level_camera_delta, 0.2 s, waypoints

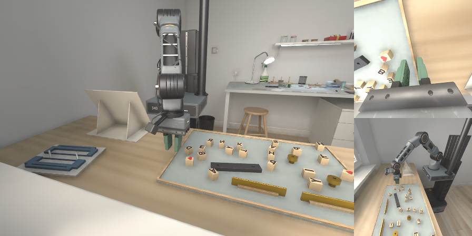R -16 260 481, 0 100 -1, -94 0 35, 20. Base. Camera 312, 0 33 94, 100 1 0

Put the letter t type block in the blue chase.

R500518499501501501500 B500500500
